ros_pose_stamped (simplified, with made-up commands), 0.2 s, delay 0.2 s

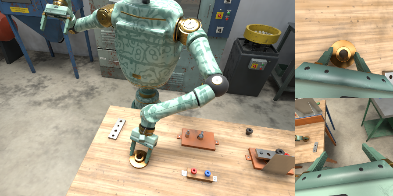R 321 -373 408, 71 19 -68, 33 -94 8, 110. L 533 233 25, 47 0 -88, -1 -100 0, 66. Base. Camera 912 454 750, -68 -34 -65, -46 89 2
right_pose: {position: {x: 0.3206, y: -0.3733, z: 0.4082}, orientation: {x: -0.900, y: -0.170, z: -0.401, w: 0.031}}
right_gripper: {position: 0.1100}
left_pose: {position: {x: 0.5332, y: 0.2332, z: 0.0254}, orientation: {x: 0.970, y: -0.004, z: 0.242, w: 0.001}}
left_gripper: {position: 0.0663}
base: {forward: 0.0000, left: 0.0000, turn_left: 0.000}

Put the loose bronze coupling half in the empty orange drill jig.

right_pose: {position: {x: 0.3204, y: -0.3735, z: 0.4084}, orientation: {x: -0.900, y: -0.170, z: -0.401, w: 0.031}}
left_pose: {position: {x: 0.5335, y: 0.2332, z: 0.0251}, orientation: {x: 0.970, y: -0.003, z: 0.244, w: 0.000}}
left_gripper: {position: 0.0332}
